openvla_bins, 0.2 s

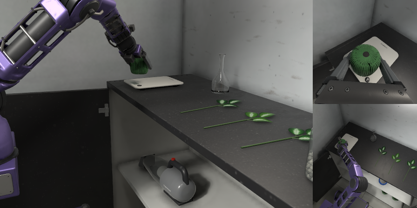R -65 -159 1266, 27 37 89, 94 10 -33, 71. Camera 712, 0 -96 -28

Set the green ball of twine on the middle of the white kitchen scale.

154 132 148 132 133 129 197
